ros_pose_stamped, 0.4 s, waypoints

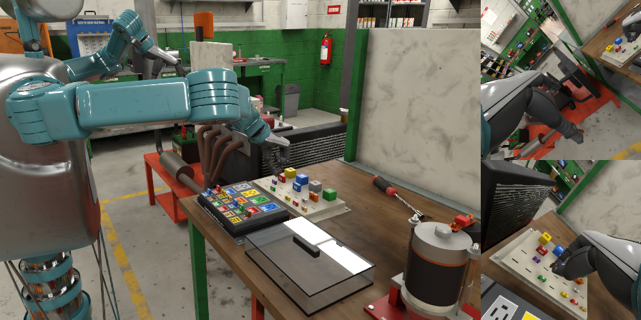R 632 -172 80, 9 0 -100, 100 0 9, 0, tips 15 39 124, 16 54 125, 7 44 65. L 443 187 288, 0 0 -100, -100 0 0, 96, tips 15 12 123, 21 -106 124, 4 -106 125. Base. Camera 72 -958 480, 45 82 -36, 87 -49 -2
right_pose: {position: {x: 0.6316, y: -0.1720, z: 0.0796}, orientation: {x: 0.708, y: 0.705, z: 0.032, w: 0.032}}
right_gripper: {position: 0.0000}
right_thumb: {thumb_x: 0.0149, thumb_y: 0.0393, thumb_z: 0.1238}
right_index: {index_x: 0.0163, index_y: 0.0545, index_z: 0.1249}
right_middle: {middle_x: 0.0068, middle_y: 0.0437, middle_z: 0.0653}
left_pose: {position: {x: 0.4428, y: 0.1867, z: 0.2881}, orientation: {x: 0.707, y: -0.707, z: 0.000, w: 0.000}}
left_gripper: {position: 0.0960}
left_thumb: {thumb_x: 0.0152, thumb_y: 0.0120, thumb_z: 0.1231}
left_index: {index_x: 0.0212, index_y: -0.1057, index_z: 0.1242}
left_middle: {middle_x: 0.0041, middle_y: -0.1062, middle_z: 0.1253}
base: {forward: 0.0000, left: 0.0000, turn_left: 0.000}

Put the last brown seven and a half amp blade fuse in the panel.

right_pose: {position: {x: 0.4719, y: -0.1630, z: 0.0902}, orientation: {x: 0.728, y: 0.684, z: 0.028, w: 0.030}}
right_thumb: {thumb_x: 0.0168, thumb_y: 0.0515, thumb_z: 0.1195}
right_index: {index_x: 0.0181, index_y: 0.0434, index_z: 0.1205}
right_middle: {middle_x: 0.0068, middle_y: 0.0447, middle_z: 0.0625}
left_pose: {position: {x: 0.4426, y: 0.1866, z: 0.2881}, orientation: {x: 0.708, y: -0.707, z: 0.000, w: 0.000}}
base: {forward: -0.0001, left: 0.0002, turn_left: 0.000}
